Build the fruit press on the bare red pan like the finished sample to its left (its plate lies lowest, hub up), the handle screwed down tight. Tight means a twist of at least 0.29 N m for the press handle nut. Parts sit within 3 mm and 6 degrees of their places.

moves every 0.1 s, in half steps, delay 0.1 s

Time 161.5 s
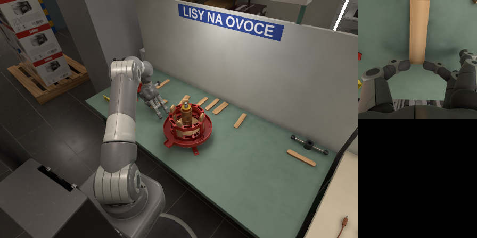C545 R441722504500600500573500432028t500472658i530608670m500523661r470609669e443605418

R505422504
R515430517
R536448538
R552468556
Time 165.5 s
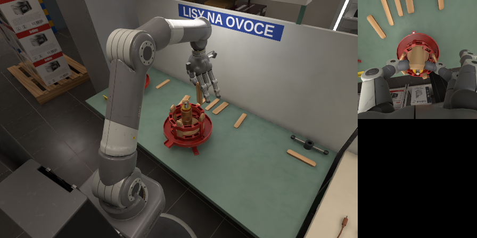C545 R515656459500600501553501415032t500470659i530608670m500526661r470609669e466563377

R500510500
R499506502
R500502500m500494499
hold
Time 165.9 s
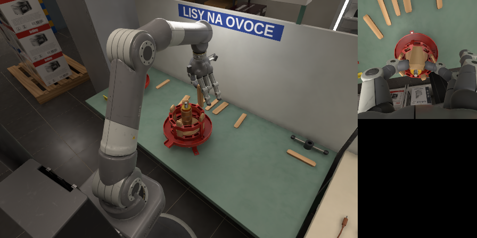C545 R516659459500600500553500415032t500470659i530608670m500526661r470609669e466563377

Rm500494498
hold
Rm500494497
R498502499t500504498
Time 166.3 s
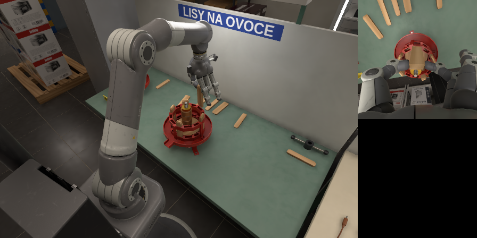C545 R516659458500600500553500415032t500470659i530608670m500525661r470609669e466563377

R494506498m500493497
R492510497498500499500
R492512497
R497516498
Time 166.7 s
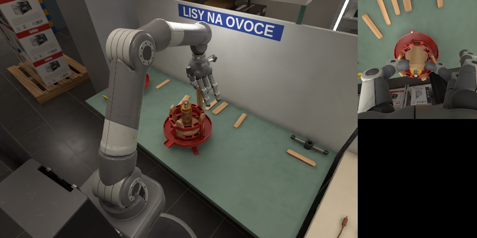C545 R515660458501600500553499415031t500471658i530608670m500525661r470609669e465563377

R500518497
R501516498
R500512500
R500508500
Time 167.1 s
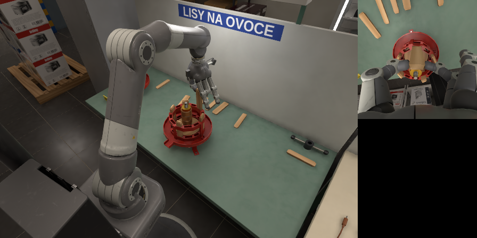C545 R514664458501600499553499415031t500471658i530608670m500525661r470609669e466563378

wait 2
R500498500
hold
Rm500492496
R500500500499500502500
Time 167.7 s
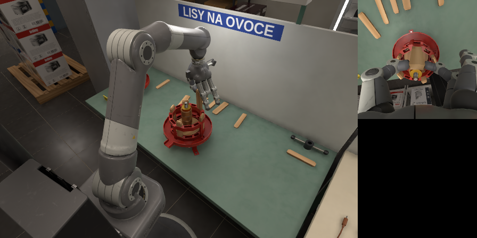C545 R514665458501600499553499415031t500471658i530608670m500525661r470609669e466563378

R503510502498500503500
R506524505496500505500
R506540505495500506500
R506552502e524520519
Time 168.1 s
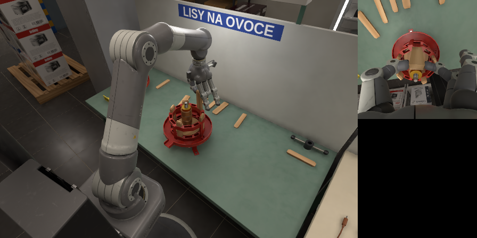C545 R515667458499600498553499415031t500470658i530608670m500525660r470609669e467565380

R502558501500500503500
R500556500
R500548500
R498540499
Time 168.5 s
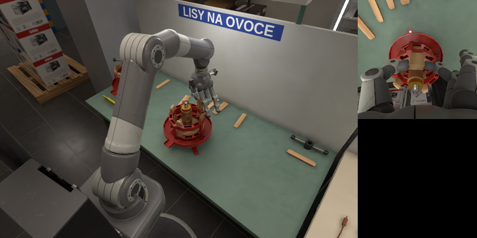C545 R515679459496600496553499415031t500470658i530608670m500525660r470609669e471570384

R498530499m500493497
R500522500
R500512500
R500504500
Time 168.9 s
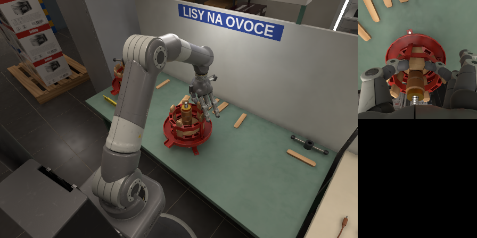C545 R515687459496600497553499415031t500470658i530608670m500525660r470609669e472572386

Rt500505498
hold
Rt500501499m500497498
Rt500499499i500508494m500500498r500508495
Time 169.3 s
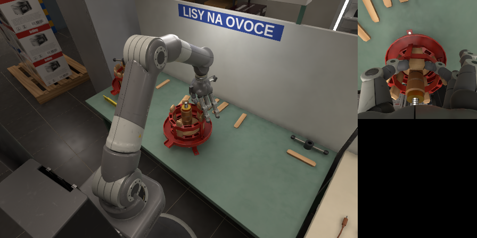C545 R515687459496600497553499415031t500470658i530608670m500525660r470609669e472572387

Ri500512491r500512492
Rt500499499i500513490m500501498r500512491
Rt500499499i500509493
Ri500506496m500502499r500505496
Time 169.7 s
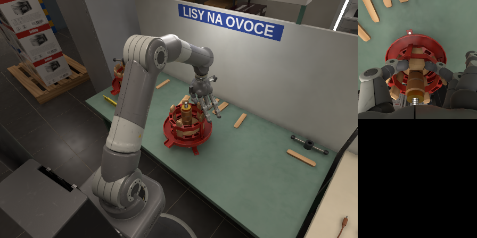C545 R515687459496600497553499415034t500469658i530618662m500526659r470619662e472572386

Rt500499500i500504497m500502500r500503497
Rt500499500m500502501r500503497
Rt500500501m500502502r500503497
Rr500505496
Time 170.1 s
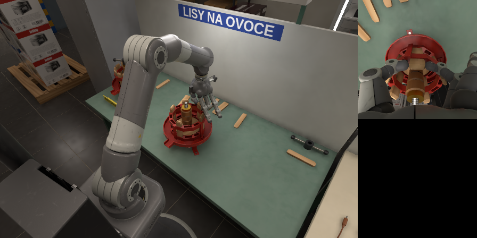C545 R515687459496600497553499415037t500468657i530624657m500528659r470621660e472572386

hold
Rr500503497
hold
hold
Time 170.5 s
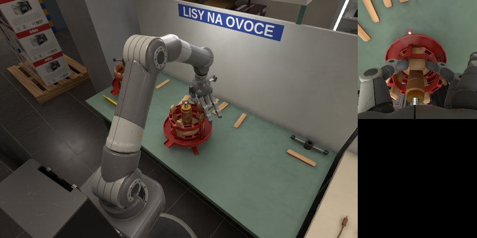C545 R515687459496600497553499415038t500468658i530624657m500530660r470625657e472572386

R504480501t500505500m500496500
R512460507500498500500t500502499i500499501m500497499r500499501
R543452526500492500500t500506498i500495504m500491497r500494505
R576460542501488498500t500500499i500501500m500498500r500499500
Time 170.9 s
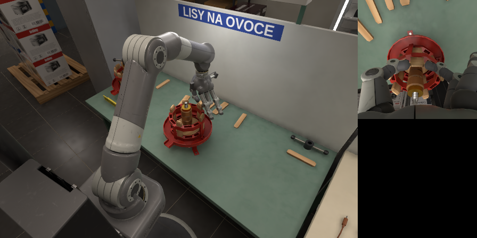C545 R517681460497600497554499416033t500471658i530624657m500527660r470625657e472571386

R592478545501486498500t500504499i500497503m500493498r500496503
R590496535501484498500t500501501i500503497m500502502r500503497
R582528516501484498500t500501500i500501500m500497500r500501499
R574560497503486500500t500500501i500501498m500503502r500503498
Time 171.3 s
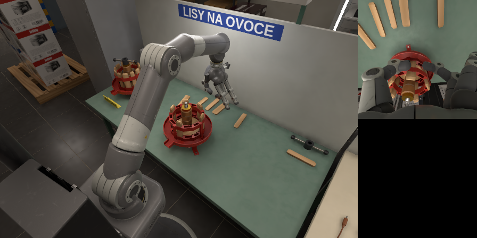C545 R537678469498600497564499423026t500473657i530623659m500523659r470622659e481581392

R569582483503486500500i500503497
R567592476504486498500
R565598475504486498500
R565598472504484498500m500501500
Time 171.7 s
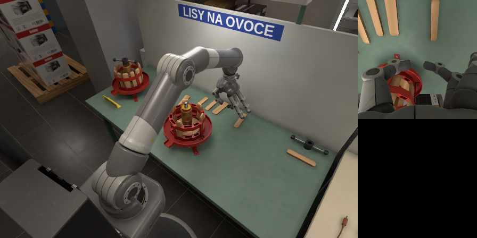C545 R550694465498600498571500429028t500473658i530625657m500524660r470625657e492592395

R562596473504486498500
R557588476502488497500
R542566482501490498500
R527542488501494498500
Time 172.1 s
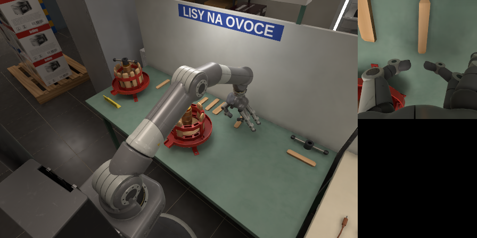C545 R565716459499600499579500438029t500473658i530625656m500525660r470625657e502604395

R512518494
R504504498501498498500
hold
hold
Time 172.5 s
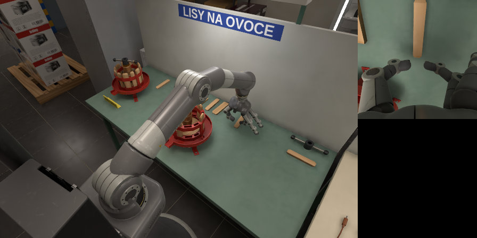C545 R567720458499600500580500441029t500473658i530625656m500525660r470625657e505608395

R500514500
R500528500
R501536498e512518497
R501534498e510516497
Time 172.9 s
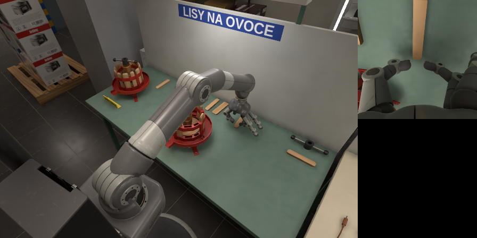C545 R568724458499600500580500440029t500473658i530625656m500525660r470625657e506610395

R500528497
R499518502
R499508502
hold
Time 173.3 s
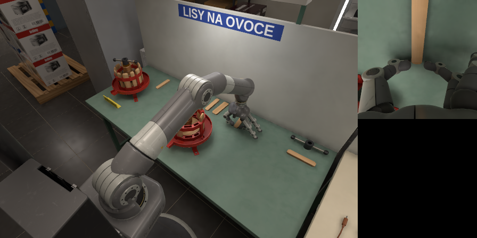C545 R568729458499600500580500440029t500473658i530625656m500525660r470625657e507613396

hold
R500500500
Rt500504500m500495500
Rt500505500
Rt500505500m500495500
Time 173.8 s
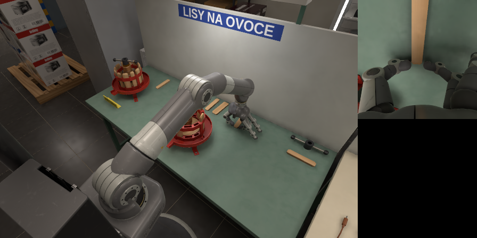C545 R568729458500600500580500440025t500474658i530625656m500523660r470625657e507614396

Rt500504500m500495500
Rm500495500
Rt500498499m500499499
Rt500500499i500496504m500497498r500496503
Ri500493506r500493506
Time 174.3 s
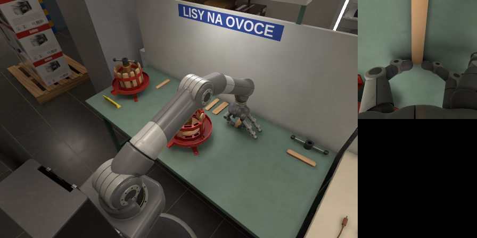C545 R568729458500600500580500440018t500477658i530625656m500519660r470624657e507614396

R498500499t500503499i500493506m500497499r500493506
R493500492t500502499i500494505r500492506
R490500484501500498500i500494505
R481500472r500495503
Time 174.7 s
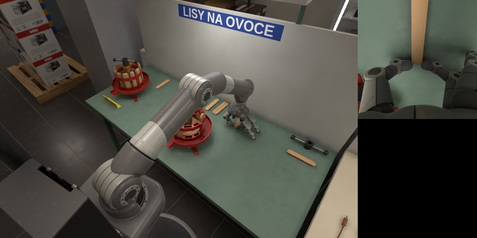C545 R567729457500600500580500440018t500477658i530618663m500519660r470615665e507613395

R476500466i500498501r500496502
R479500471i500501499
R485498480
R490492487i500498501
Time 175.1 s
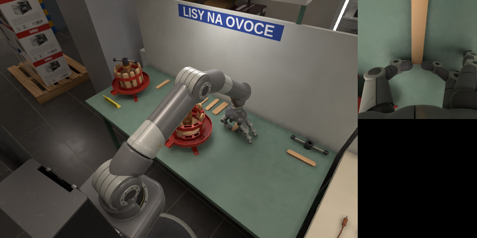C545 R562729451500600501580500440018t500477658i530615665m500519660r470610667e505605393

R492482491
R493464489
R490448487i500497502
R491432488
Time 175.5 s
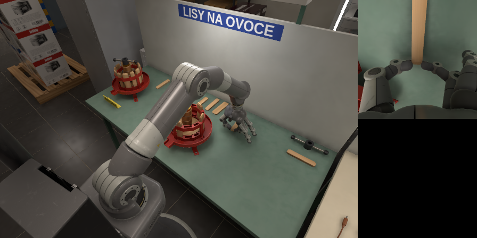C545 R560723448500600501580500440018t500477658i530612667m500519660r470610667e503599391

R497422495
R503422505
R514432518
R531450542
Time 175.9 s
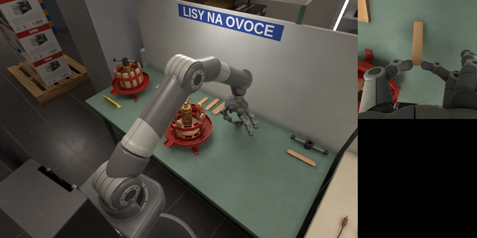C545 R560707448501600501580500440018t500477658i530610668m500519660r470610667e499590387

R546468562
R546486562
R537498550
R525504533t500502499r500499501
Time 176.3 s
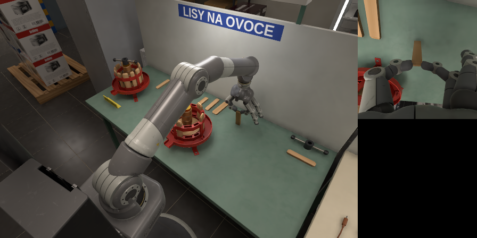C545 R569700460500600500580500440018t500477658i530610668m500519660r470610667e502599392

R515506520
R507506508
R503504502
hold
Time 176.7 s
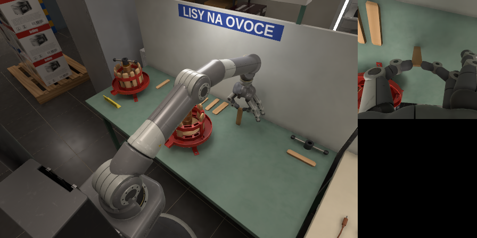C545 R572701464500600500580500440018t500477658i530610668m500519660r470609668e505608395

R500504500
R498506499m500498499
R500512500t500501500m500499500
R500518500t500499500m500501500
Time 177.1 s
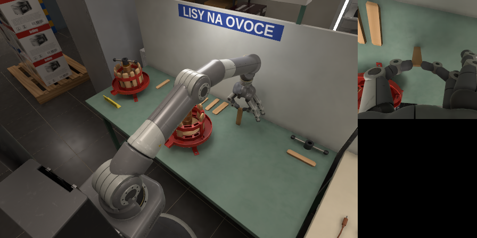C545 R572701464500600500580500440018t500477658i530610668m500519660r470609668e505608395

R500520500
R498520499m500499500
R498506499
R496492499t500502500i500514489m500499499r500515489
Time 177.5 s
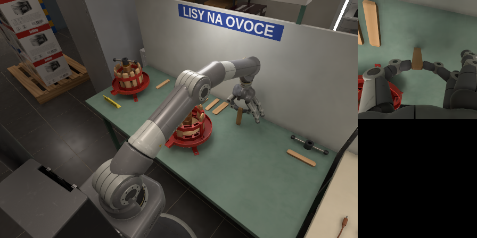C545 R572704464500600500580500440023t500475658i530610668m500521660r470609668e505609396

R489476501500496500500t500504499i500511492m500496498r500512491
R479464504500492500500i500502499m500494497r500502499
R449446510500480500500t500504498i500492506r500492506
R418430517500470500500i500492506m500493497r500492506e458426485
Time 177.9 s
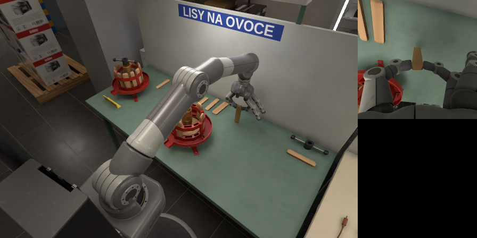C545 R568698464500600500583500444022t500476658i530618662m500521660r470618662e503605395

R405422520500466500500i500492506r500492505e452424483
R407424518499464502500i500492505r500492505e451434484
R407426518499464502500i500492505r500492505
R405426517497464500500i500494504r500492505
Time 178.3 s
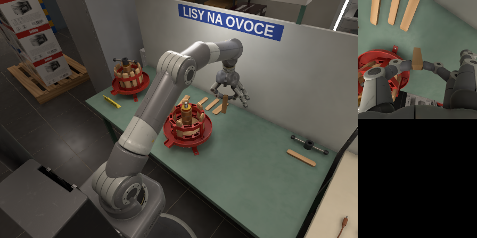C545 R550683468500600501594500465021t500476658i530609669m500521660r470609669e493589391

R404424518497464500500i500494504r500492505
R405424520499464502500i500495502r500492504
R407424518499464502500i500499500
R408426517499466502500i500499500
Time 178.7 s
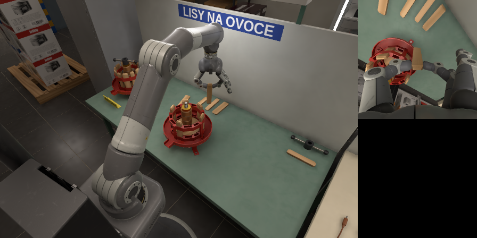C545 R527665473500600501600500496021t500476658i530600674m500521660r470598675e482577388

R405428517499466502500i500497501
R406434510499464502500
R405450488500464500500
R405470468500466500500
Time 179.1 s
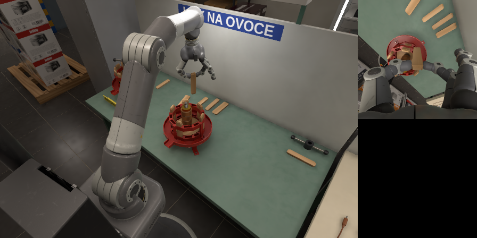C545 R506650475500600500597500523021t500476658i530598675m500521660r470596676e472570384

R410492452499466502500
R422514451499466502500
R455540467499472502500
R484554488499480502500
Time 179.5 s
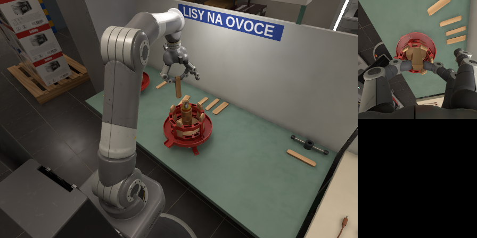C545 R487650466501600501588499547021t500476658i530597675m500521660r470596676e463560373

R501546498
R502526501
R498512499500500500500
R500508500
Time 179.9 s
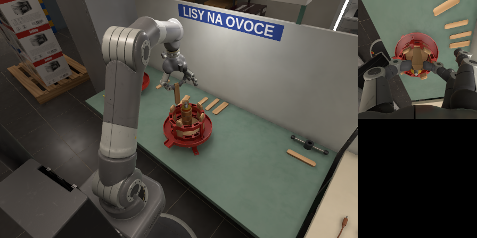C545 R487658465500600500585500553021t500476658i530597675m500521660r470596676e464560373

hold
hold
hold
R500502500
R500506500
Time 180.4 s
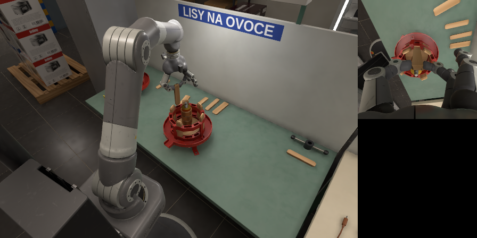C545 R487659465500600500585500553021t500476658i530597675m500521660r470596676e464561374

R500512497501500498500
R500516497
R498518499
R500520500
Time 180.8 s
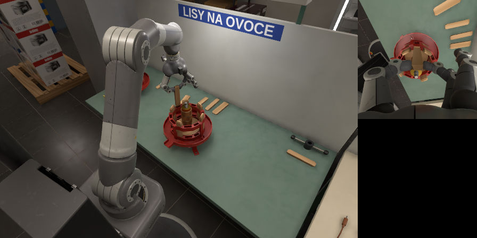C545 R486662465501600501585499553021t500476658i530597675m500521660r470596676e464561374

R500516500
R500510500
hold
R500502500
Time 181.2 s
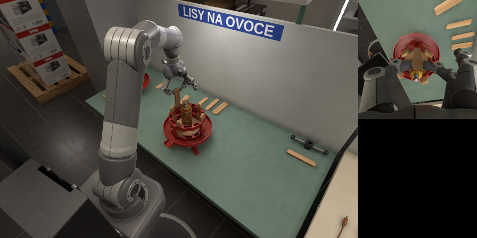C545 R486665465501600501585499553021t500476658i530597675m500521660r470596676e464561375

hold
hold
R500514500e509504502
R500530500498500499500
R500550500
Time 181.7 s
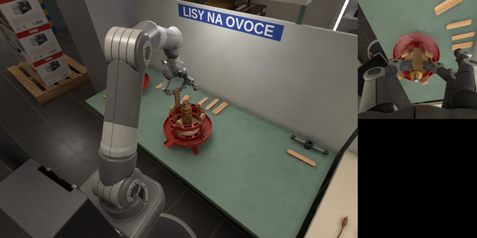C545 R486666465501600501585499553021t500476658i530597675m500521660r470596676e465562375

R499560502
R500556500
R500542500
R500522500
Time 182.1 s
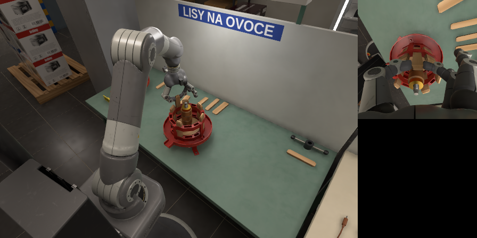C545 R486678465501600500585499553021t500476658i530597675m500521660r470596676e467565379

hold
hold
hold
hold
Rt500503499m500495498r500501500
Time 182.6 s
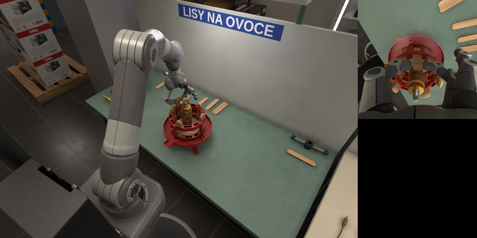C545 R486681465501600500585499553021t500476658i530597675m500521660r470596676e467565380

Rt500501500m500498500r500501500
Rt500499500m500501500r500499500
Rt500498500m500502500r500499500
Rt500497499m500503499
hold
